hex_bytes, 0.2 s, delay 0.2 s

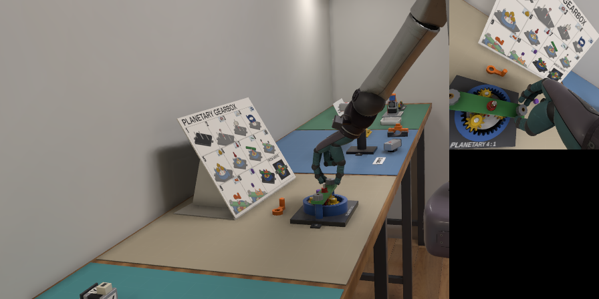R 247 390 1438, 1 100 0, -73 1 68, 28, tips 15 25 124, 24 68 126, 7 68 125, -10 40 66, -22 39 60. Camera 467, -2 20 98, 100 8 0

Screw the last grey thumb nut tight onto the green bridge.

7F67F97FA7F77F128AB4B800800800800800800800800800800800800800800800
